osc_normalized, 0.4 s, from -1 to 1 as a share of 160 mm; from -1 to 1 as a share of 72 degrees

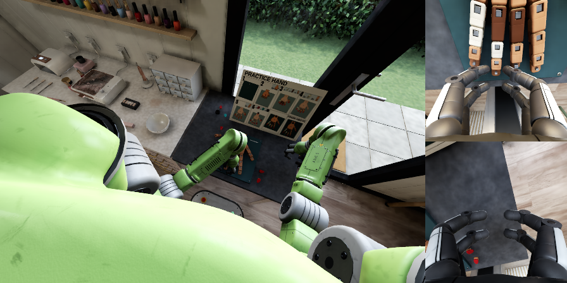R 483 -276 59, 0 0 -100, -29 -96 0, 25, tips 18 -21 130, 18 20 130, -18 20 131, -18 -20 130. L 308 39 38, -14 0 -99, -9 -100 1, 22, tips 18 19 147, 18 -19 146, -18 -19 147, -18 19 147. Base. Camera 90 23 765, 41 17 -90, 38 -93 0

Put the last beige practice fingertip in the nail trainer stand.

[0.000, 0.000, 0.000, 0.000, 0.000, 0.000, 0.61, 0.000, 0.000, 0.000, 0.000, 0.000, 0.000, 0.000, 0.000, 0.000, 0.000, 0.000, 0.000, 0.103, 0.053, 0.164, 0.001, 0.002, 0.181, 0.65, 0.000, 0.000, 0.000, 0.000, 0.000, 0.000, 0.000, 0.000, 0.000, 0.000, 0.000, 0.000, 0.000, 0.000, 0.000]
